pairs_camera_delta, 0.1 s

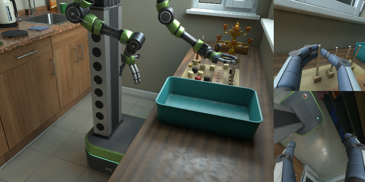R -46 -79 1388, 1 90 44, 69 32 -66, 126, tips 0 -75 146, 12 74 147, -12 74 147. L 580 -176 1441, 76 32 -56, -65 33 -69, 2, tips 0 9 144, 12 -10 146, -12 -10 146. Base. Camera 1376, 3 -89 -46

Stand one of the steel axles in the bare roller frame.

R: position x=+0 y=+0 z=+0 rotation rx=-0.1 ry=+0.0 rz=+0.0 | L: position x=-1 y=-37 z=-10 rotation rx=-0.2 ry=-3.2 rz=-2.0 grip=-2 thumb thumb_x=+0 thumb_y=-9 thumb_z=-4 index index_x=+0 index_y=+7 index_z=-3 middle middle_x=+0 middle_y=+7 middle_z=-3
